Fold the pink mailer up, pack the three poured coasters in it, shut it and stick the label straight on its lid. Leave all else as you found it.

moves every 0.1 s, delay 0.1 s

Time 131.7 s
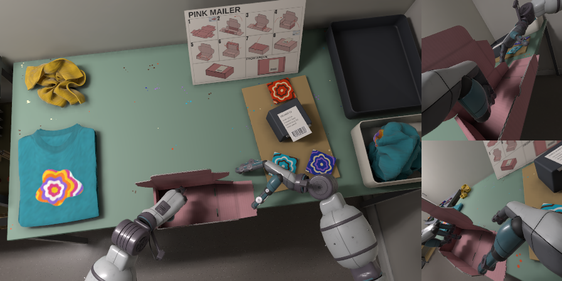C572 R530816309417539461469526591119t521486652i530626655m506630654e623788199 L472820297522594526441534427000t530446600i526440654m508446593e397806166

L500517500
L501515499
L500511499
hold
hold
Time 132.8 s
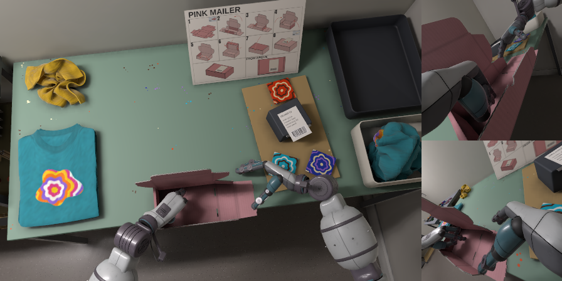C572 R530815309417539461469526592119t521486652i530626655m506630654e623788199 L472826297523593528442536427000t530445600i526439654m508446593e398808163

Li500503499
hold
hold
hold
R489501501502499495500
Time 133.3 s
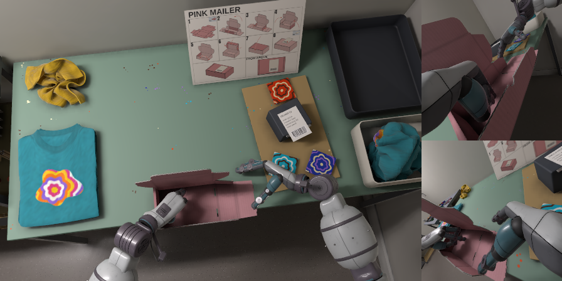C572 R530815309417539461469526592119t521486652i530626655m506630654e623788199 L472826297523593528442536427000t530445600i526440654m508446593e398808163

R478501500504497489500
R471500499505496486500
R473500496504496486500
R484500488503498490500e508489504
R497499480502500494500 Li500503499
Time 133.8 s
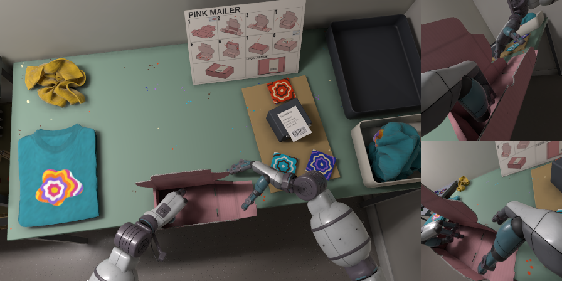C572 R521816308427555460469526592119t521486652i530626655m506630654e622784204 L472826297523593528442536427000t530445600i526440654m508446593e398808163

R503500475501503497500
R499499473500506499500
R492499474500507500500
R486499476500507501500i500503499
R482500479500508501500i500503499
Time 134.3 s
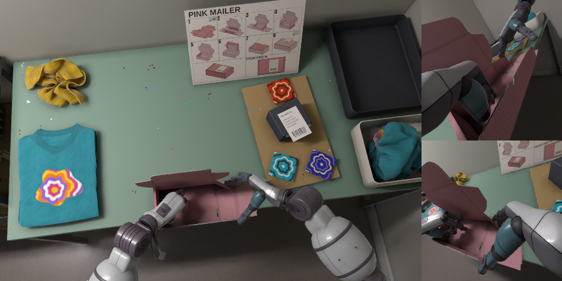C572 R519816296428560466477526594119t521486652i530628654m506630654e631782197 L472826297523593528442536427000t530446600i526440654m508446593e398808163

R478500482499508501500 Li500503499
R475500487499508500500
R473500493500508500500
R472501498500508500500
R473501503500508500500i501498501 Li500504499
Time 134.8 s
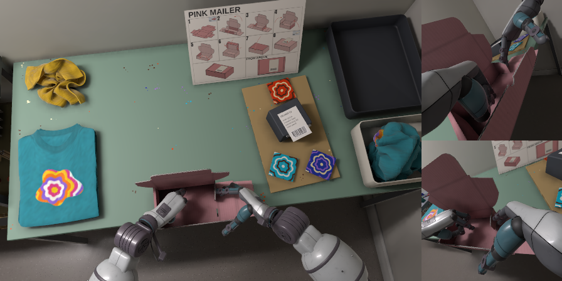C572 R507815288423560477491526596119t521486652i529632653m506630654e631786192 L472826297523593528442536427000t530446600i526440654m508446593e398808163

R475501509500507500500e479514506
R479502512500506500500e480512507
R487502509500504500500e487507505
Ri501500500
hold
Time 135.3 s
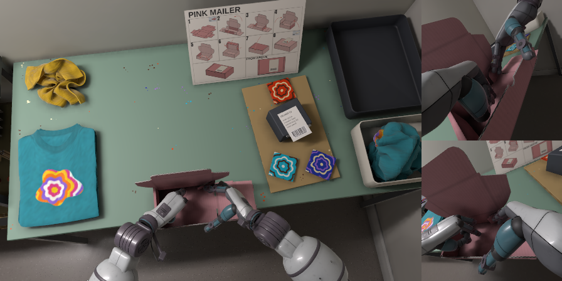C572 R496815291421560486502526596119t521486652i530629654m506630654e621793194 L472826297523593528442536427000t530445600i526440654m508446593e398808163

hold
Li501504498
Li501505498
Ri500501500 Li501506498
Ri500502499 Li501505499
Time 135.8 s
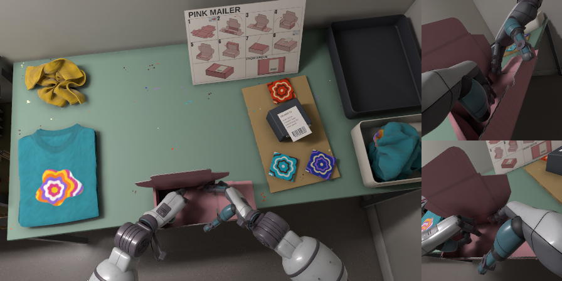C572 R496815291421560486503526597119t521486652i530629654m506630654e621793194 L472826297523593528442536427000t530445600i526440654m508446593e398808163

Li501506498
Li500504498
hold
Ri500506498 Li500503499
Ri500507497 Li500502499
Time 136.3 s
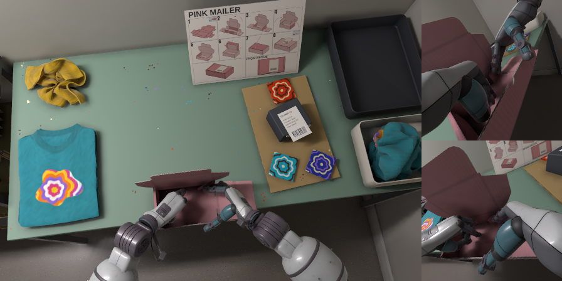C572 R496815291421560486503526597119t521486652i530625655m506630654e621793194 L472826297523593528442536427000t530446600i526441653m508446593e398808163

Ri500508497
Li500503499
Li500501500
Ri500506498 Li500502499
Li500503499
